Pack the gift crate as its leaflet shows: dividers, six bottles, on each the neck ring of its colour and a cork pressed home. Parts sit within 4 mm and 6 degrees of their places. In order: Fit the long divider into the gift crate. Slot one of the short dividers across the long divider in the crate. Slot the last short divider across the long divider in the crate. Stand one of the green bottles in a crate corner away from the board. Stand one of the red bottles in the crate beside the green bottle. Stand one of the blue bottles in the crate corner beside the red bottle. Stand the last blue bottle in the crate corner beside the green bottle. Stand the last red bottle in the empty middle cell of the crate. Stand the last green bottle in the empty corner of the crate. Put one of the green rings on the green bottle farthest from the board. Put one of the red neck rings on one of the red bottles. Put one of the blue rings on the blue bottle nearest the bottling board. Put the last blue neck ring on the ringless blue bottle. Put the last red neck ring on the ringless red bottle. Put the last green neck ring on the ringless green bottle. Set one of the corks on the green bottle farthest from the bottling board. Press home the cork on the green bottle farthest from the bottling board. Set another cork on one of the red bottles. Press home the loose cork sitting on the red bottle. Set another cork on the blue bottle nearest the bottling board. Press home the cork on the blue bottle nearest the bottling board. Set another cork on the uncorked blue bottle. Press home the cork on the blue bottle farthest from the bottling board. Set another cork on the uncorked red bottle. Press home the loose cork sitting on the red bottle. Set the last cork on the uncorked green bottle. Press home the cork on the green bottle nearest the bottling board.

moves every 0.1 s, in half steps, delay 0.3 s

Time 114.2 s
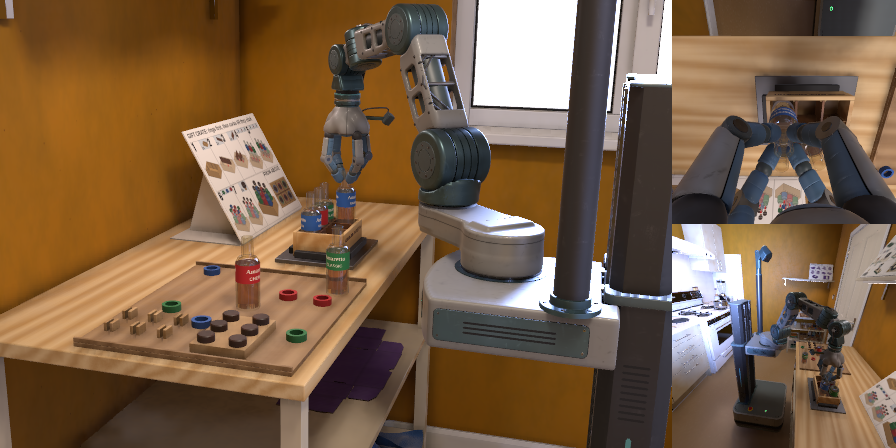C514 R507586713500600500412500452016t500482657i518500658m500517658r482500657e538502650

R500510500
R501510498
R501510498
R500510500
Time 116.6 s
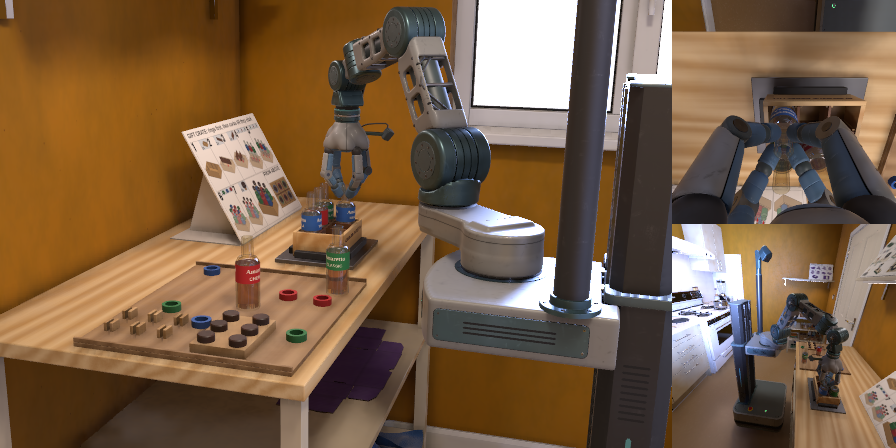C514 R507594713500600500412500452016t500482657i518500658m500517658r482500657e537503652

Rt500490500i510500500m500511500r490500500
Rt500493500i507500500m500508500r493500500
Rt500497500
R500496500
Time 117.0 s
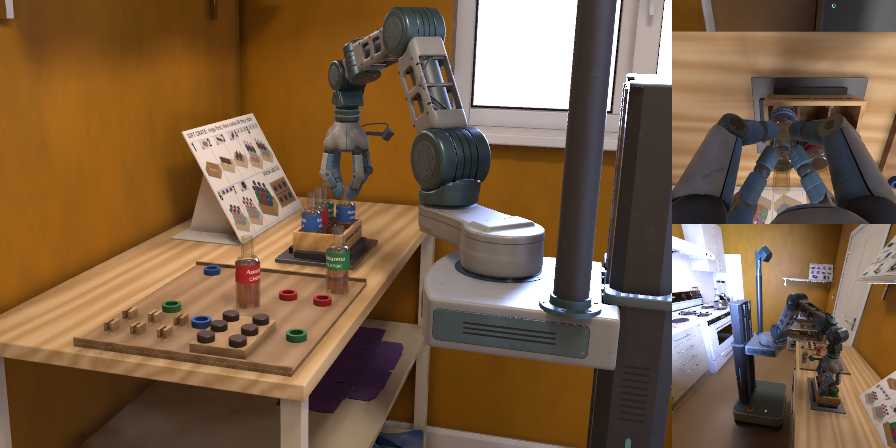C514 R507594713500600500412500452026t500477657i523500658m500522658r478500657e537503652

R500480500
R499462497
R494450486
R487448469
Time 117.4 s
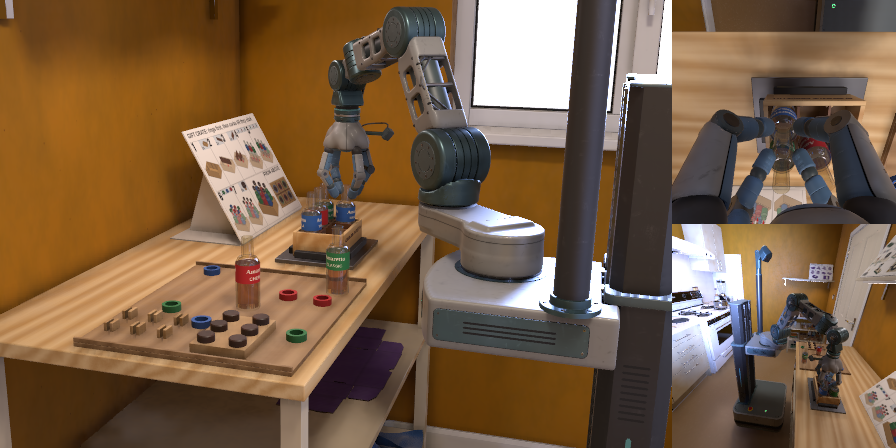C514 R507593713500600500412500452037t500472657i528500658m500528658r472500657e537503652

R475456443
R466468417
R459482403
R457490400
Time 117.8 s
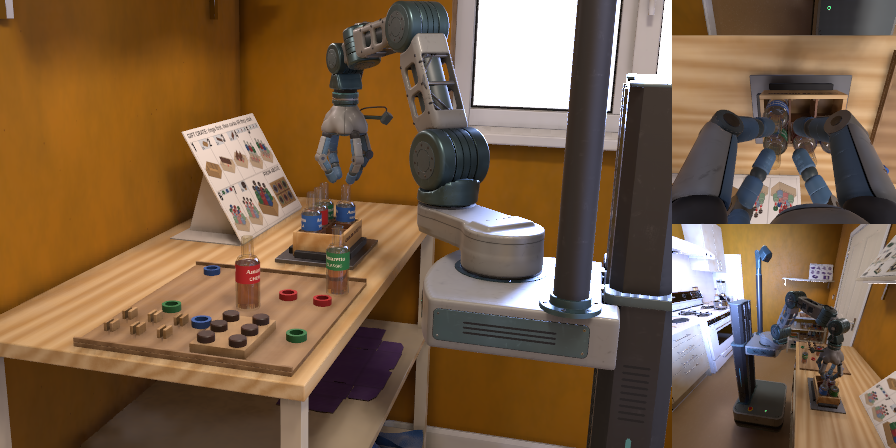C514 R505583709500600500412500453037t500472657i528500658m500528658r472500657e538501648

R458496402497500501500
R458496402
R457496400
R457496400
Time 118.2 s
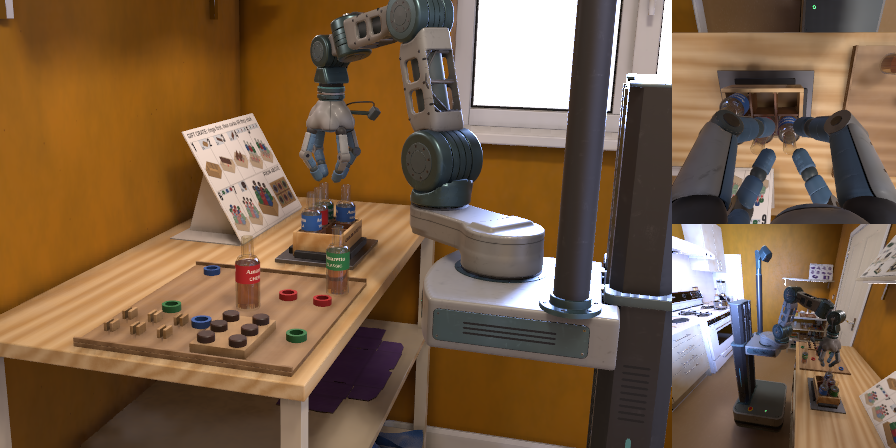C514 R497580689500600501412500453037t500472657i528500658m500528658r472500657e538496634

R457496400
R459496400
R459496400
R458496402
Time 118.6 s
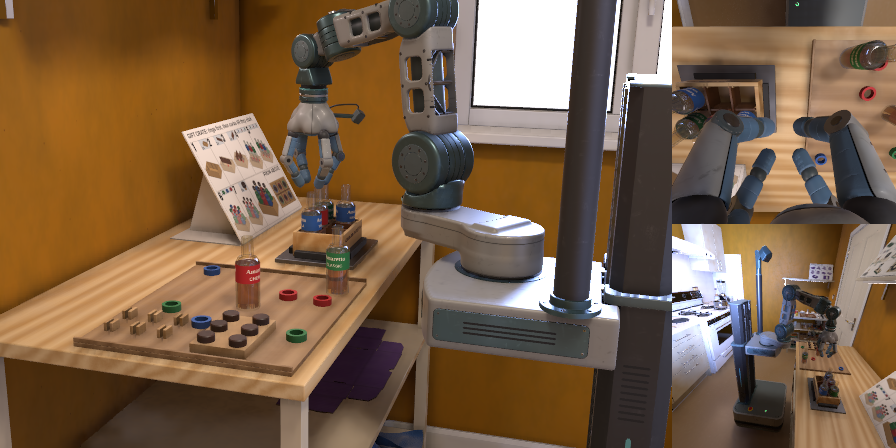C514 R488579668500600500412500453037t500472657i528500658m500528658r472500657e538494621

R458496402
R459496400
R457496400
R457496400
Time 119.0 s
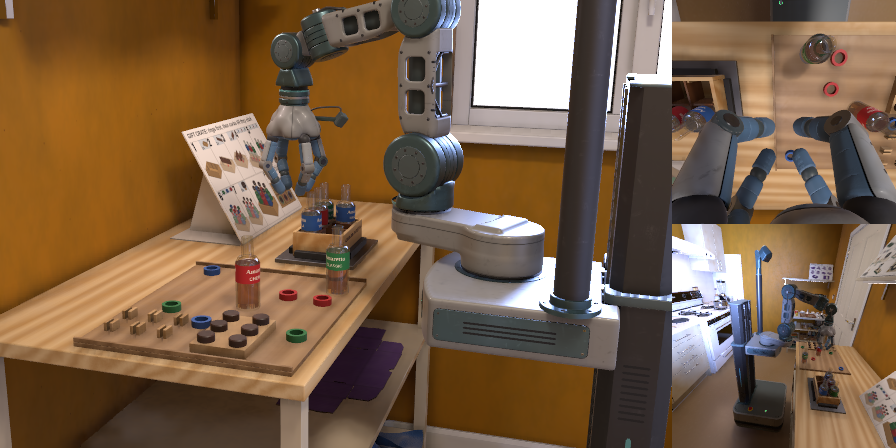C514 R479578647500600500412500453037t500472657i528500658m500528658r472500657e538493611

R458498402
R459502403
R461510409
R466518422
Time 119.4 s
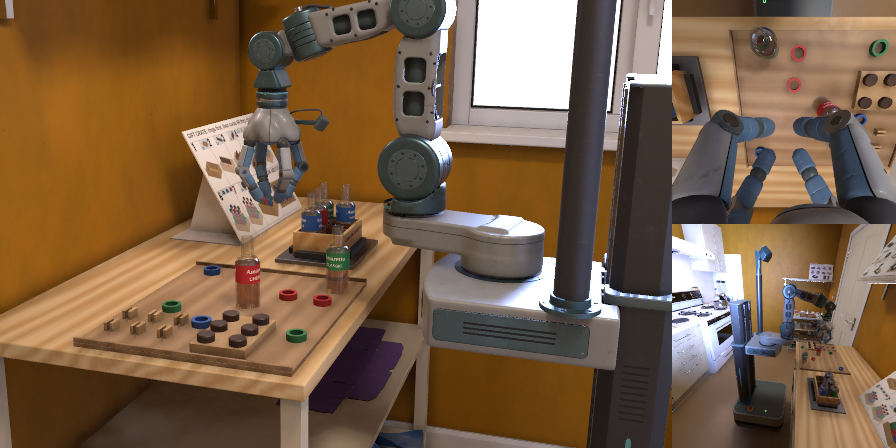C514 R471577628500600500412500453037t500472657i528500658m500528658r472500657e536493603

R477524448
R489526474
R496516491
hold
